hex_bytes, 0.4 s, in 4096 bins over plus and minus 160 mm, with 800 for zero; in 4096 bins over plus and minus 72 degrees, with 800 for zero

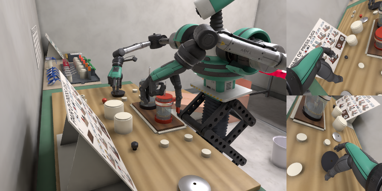R -144 413 1161, 0 100 0, -12 0 -99, 96, tips 15 -9 123, 23 102 125, 6 103 125, -10 40 66, -22 39 60. L 60 242 581, 0 100 0, 96 0 -29, 81, tips 15 1 124, 24 -95 126, 6 -95 125, -10 -40 66, -21 -39 59. Base. Camera 466, 0 36 93, 100 -1 0

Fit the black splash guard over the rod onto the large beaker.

8018028888038057FF00080080080080080080080080080080080080080080080080080080080080080026D800800800800800800800800800800800800800800800800800800
